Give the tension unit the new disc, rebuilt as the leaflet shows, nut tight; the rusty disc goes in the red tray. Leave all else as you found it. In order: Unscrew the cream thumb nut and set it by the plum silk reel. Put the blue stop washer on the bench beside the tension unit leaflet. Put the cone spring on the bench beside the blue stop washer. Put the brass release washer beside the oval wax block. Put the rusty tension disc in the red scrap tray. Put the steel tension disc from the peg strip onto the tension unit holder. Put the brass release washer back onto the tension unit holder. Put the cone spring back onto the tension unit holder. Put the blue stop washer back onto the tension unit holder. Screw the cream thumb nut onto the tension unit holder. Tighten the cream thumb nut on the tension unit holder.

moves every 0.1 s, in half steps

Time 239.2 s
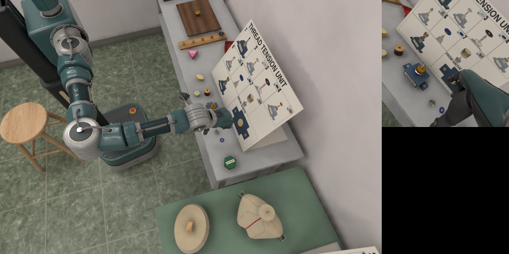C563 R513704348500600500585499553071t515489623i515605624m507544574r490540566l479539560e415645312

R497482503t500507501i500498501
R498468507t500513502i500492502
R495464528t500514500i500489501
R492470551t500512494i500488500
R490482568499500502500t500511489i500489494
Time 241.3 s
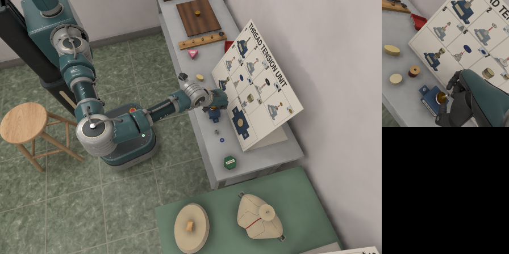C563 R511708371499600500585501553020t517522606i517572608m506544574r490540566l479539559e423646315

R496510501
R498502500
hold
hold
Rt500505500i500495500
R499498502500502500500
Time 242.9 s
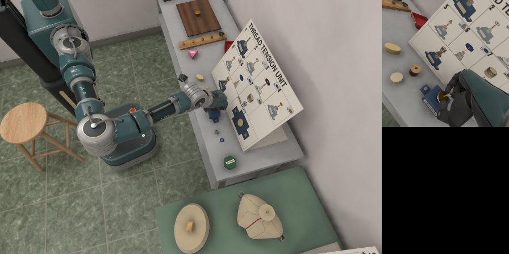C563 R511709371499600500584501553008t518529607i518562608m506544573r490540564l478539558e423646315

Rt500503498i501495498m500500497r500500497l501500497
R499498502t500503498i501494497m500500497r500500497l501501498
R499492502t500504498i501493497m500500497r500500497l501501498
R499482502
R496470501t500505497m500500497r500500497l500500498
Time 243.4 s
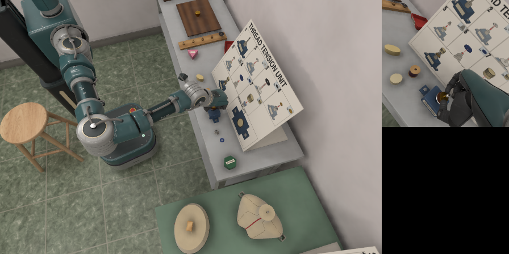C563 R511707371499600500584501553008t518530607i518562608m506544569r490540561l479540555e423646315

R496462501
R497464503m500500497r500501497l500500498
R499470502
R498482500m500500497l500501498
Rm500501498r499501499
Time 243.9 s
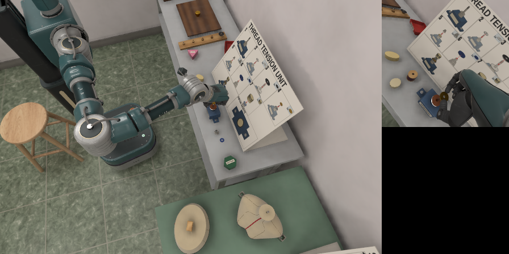C563 R511700371499600500584501554008t518530607i518562608m507544565r490541557l479540552e422646315

hold
hold
R491498521m500500499r500502499l500501500
R483498541
R473498568
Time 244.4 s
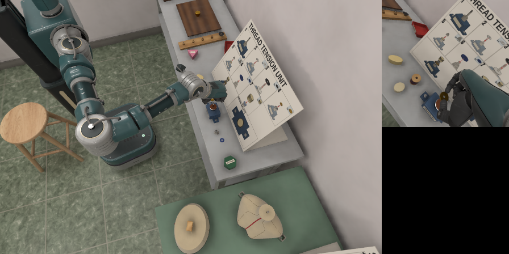C563 R510700377500600500585501553008t518530607i518562608m507545563r490543556l478542551e423646315

R468498588
R465500599
R464500604
R462498604
R462498604
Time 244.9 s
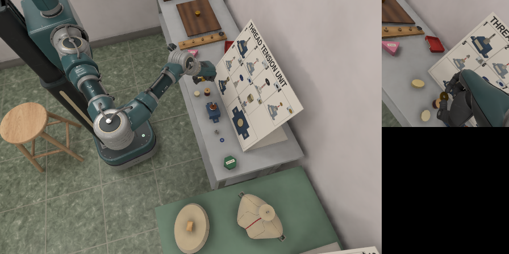C563 R501700403500600499585501553008t518530607i518562608m507545563r490543556l478542551e433649321

R461498602e559506537
R463502602e562500544
R467518592e557510546
R472540577e548522544
R481564548502500500500e528524528
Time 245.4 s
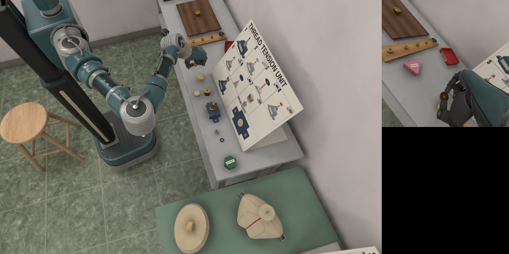C563 R494704425500600499585500553008t518530607i518562608m507545563r490543556l478542551e449652333

R491576521e512524516
R495572503e504520507
R496556501
R498538500
R498526500
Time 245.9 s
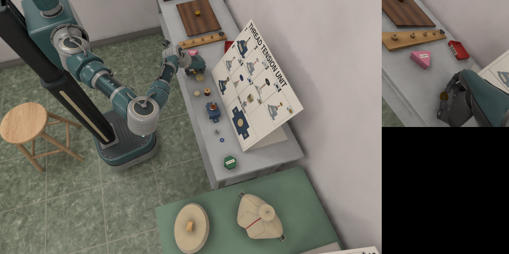C563 R493721427500600500585500553008t518530607i518562608m507545563r490543556l478542551e451657335

hold
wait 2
Rt499503498i501495498
Rt500501499i501498499
Rt500499500i500501500
R498498500t500498500
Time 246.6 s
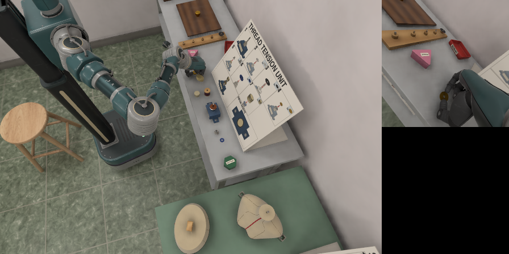C563 R493722427500600500585500553009t518530607i518563608m507545563r490543556l478542551e451657336

R498480500t500497500i499502500
R498456500t500497500i500503500
R498428500t499493501i499508500m500499505r500500503l500500502
R499414496t499493500i499509500m500499506r500499504l501498505
R508418473m500500506r500498507l500499503
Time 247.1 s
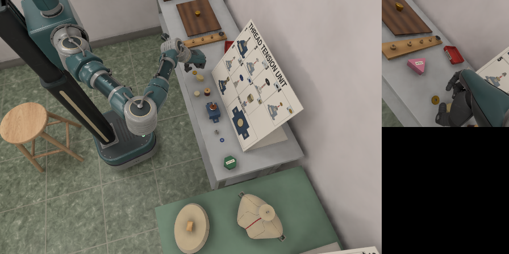C563 R493712427500600500585499553018t518523607i517569608m507544565r490543558l478542552e450654334

R518434446t499498499m500500506r500499504l501498505
R527462417498500500500i500501499m500500505r500500503
R532486402m500500504r500500502
R534500395r500500502l500500502
R536500394
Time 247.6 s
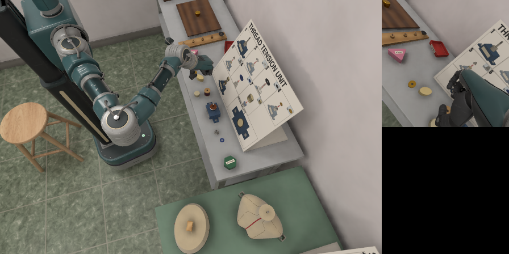C563 R499700408500600500585500553023t516520606i517573607m507544573r490541564l479539558e436649322

R535500392r500499501
R533500393r500499501
R533500397
R531500406
R523500426
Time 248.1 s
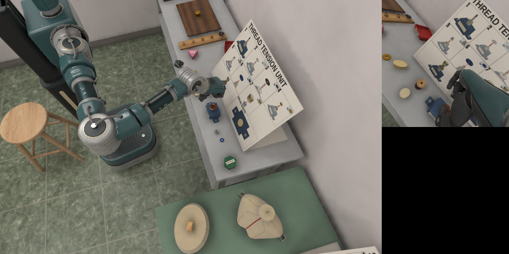C563 R509701378500600500584500553023t516520606i517574607m507544574r490540566l478539559e424646316

R515498451
R507498478
R501498494
hold
hold
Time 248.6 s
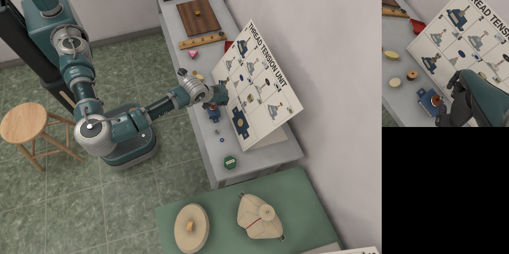C563 R511701371500600500584500553023t516520606i517574607m507544574r490540566l478539559e422646315

R496514501
R496528501
R496536501
R497536503
R499528502
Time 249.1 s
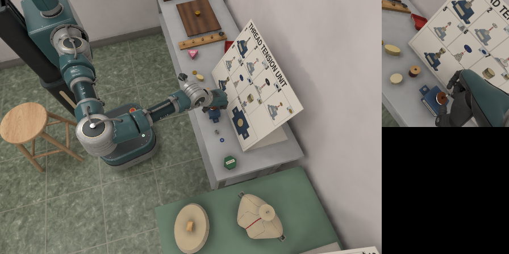C563 R511709371500600500584501553023t516520606i517574607m507544574r490540566l478539559e423646315

R498520500
R496510501
hold
hold
hold
Rt501505500i501495500
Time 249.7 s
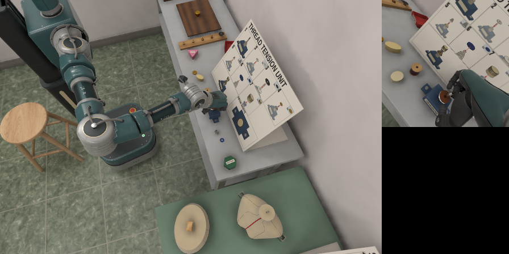C563 R511711371500600500585500553023t516520606i517573607m507544574r490540566l478539559e423646315

hold
Ri500495500
Rt500502500i500495500
Rt500502500i500495500
Rt500502500i500495500
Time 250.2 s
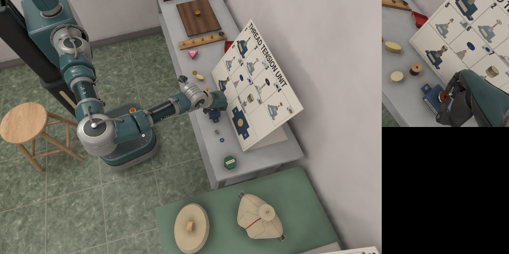C563 R511710371500600500585500553014t517526606i517565608m507544574r490540566l478539559e423646315

Rt500499500i500499500
Rt500501499i500498499m500500499
Rt500502499i501497498m500500497r500500497l501500498
Rt500504499i501496498
Rm500500497r500500497l501500497
Ri500496499m500500497r500500497
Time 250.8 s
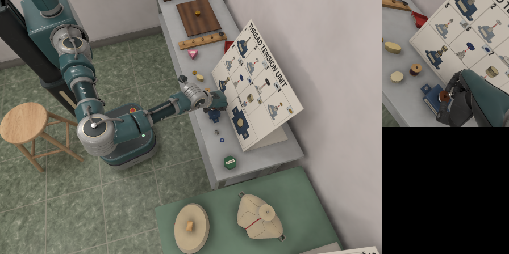C563 R511710371500600500585500553012t517527606i518565607m507544571r490540563l479539557e423646315

Rm500500497l500500498
R499500502r500501498l500501498
R500492502
R500480502
R498466500
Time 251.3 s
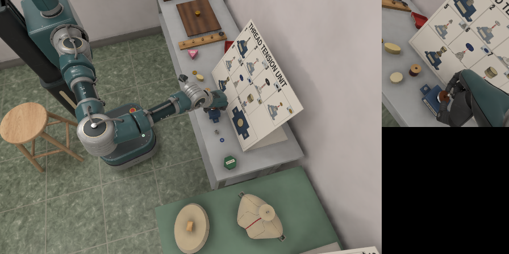C563 R512709371499600500585501553012t517527607i517565608m507544568r490541560l479540554e423646315

R498458500500500498500
R499458502e497504497
R499464502e500504498
R498478500e500502498
R496492501e500500500
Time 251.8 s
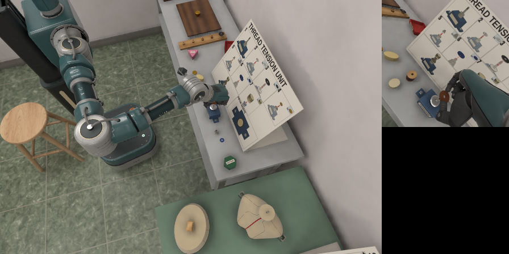C563 R512700371500600500584500553012t517527607i517565608m507544568r490541560l479540554e422646315

Re500500498
hold
hold
R497482503
R496466507500504500500
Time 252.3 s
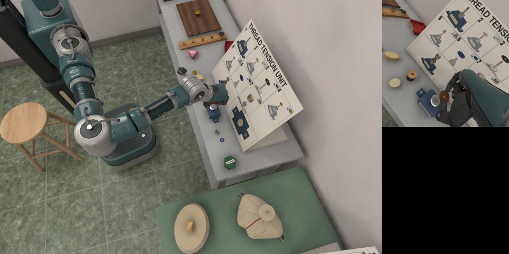C563 R511699372500600500584500553012t517527607i517565608m507544568r490541560l479540554e422646315

R492468516500526500500
R488482528500552500500
R485494539500570500500
R484496543500578500500
R484498545500580500500
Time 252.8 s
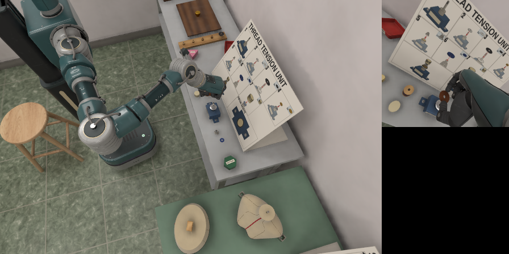C563 R509695379500600500600500510012t517527607i517565608m507544568r490541560l479540554e426647317

R484500545500582500500
R484500545500584500500
R482500546499584502500e590510564
R482500546499582502500e588506573
R484498543498578500500e578508574
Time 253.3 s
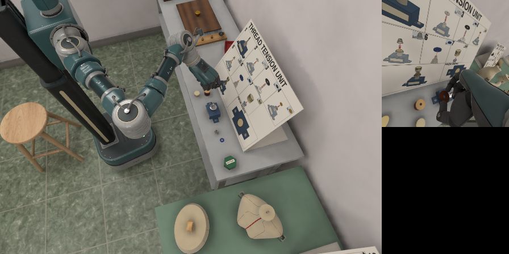C563 R505694390500600501580500440012t517527607i517565608m507544568r490541560l479540554e447650331

R486500534498562500500e558510562
R489500523499544502500e541504548
R493500512499524502500
hold
hold
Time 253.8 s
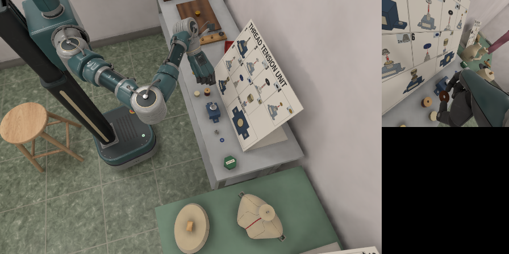C563 R504695395500600500555500416012t517527607i517565608m507544568r490541560l479540554e457651342

hold
B501500501
B501501509
B501502524
B501504542
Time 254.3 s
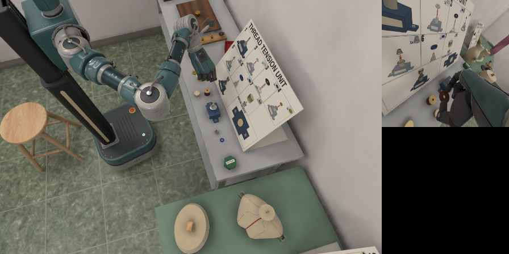C563 R505695402500600500558500419012t517527607i517565608m507544568r490541560l479540554e459651345

B502506556
B503507565
B503507568
B503506565
B502506556
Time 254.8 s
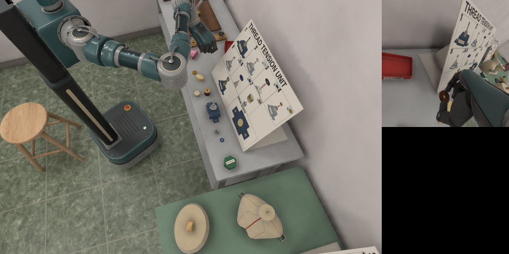C563 R506695437500600499574500433012t517527607i517565608m507544568r490541560l479540554e474651373

B501504541
B501503524
hold
hold
hold
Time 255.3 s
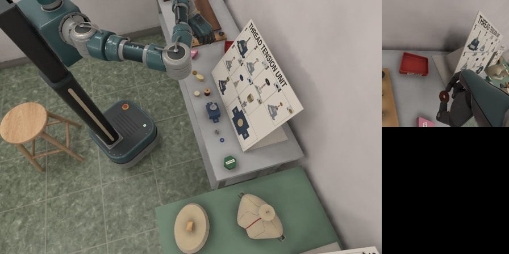C563 R504695450500600500579500439012t517527607i517565608m507544568r490541560l479540554e478651384

hold
hold
R516502506500506500500
R539508509500512500500
R568514516500520500500
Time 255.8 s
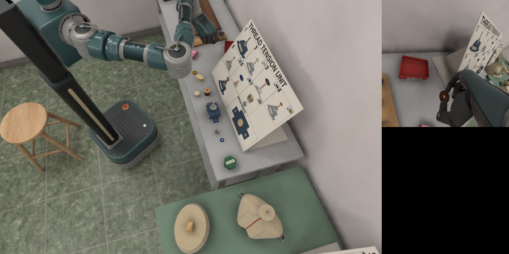C563 R508695451500600500577500436012t517527607i517565608m507544568r490541560l479540554e478651386

R588518522500526500500
R599520525500530498500
R601520525501530498500
R592526521501530498500e508508574
R577536518501526498500e506508577
